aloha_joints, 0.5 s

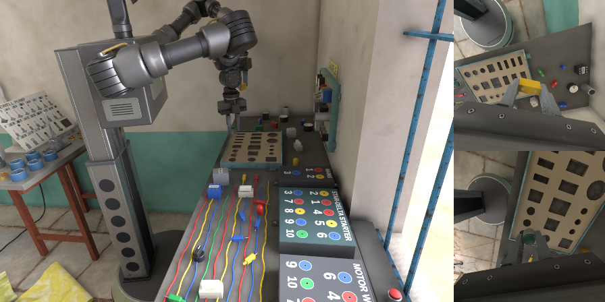R joints 104 -7 -110 104 -66 8 -88, 411 30 141, -1 -1 -100, 95 31 -1, 24. L joints -48 146 46 116 -60 23 124, 481 290 263, 0 0 -100, 64 77 0, 41. Torso joints 756. Base. Camera 369 -1053 555, 0 90 -43, 100 -4 -8
[-0.846, 2.544, 0.798, 2.021, -1.039, 0.395, 2.170, 0.37, 1.807, -0.121, -1.926, 1.819, -1.149, 0.144, -1.528, 0.22, 0.756, 0.000, 0.000, 0.000]

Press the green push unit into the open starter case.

[-0.844, 2.543, 0.798, 2.022, -1.040, 0.397, 2.169, 0.28, 1.645, -0.232, -2.049, 1.631, -1.072, 0.040, -1.591, 0.13, 0.755, 0.000, 0.000, 0.000]
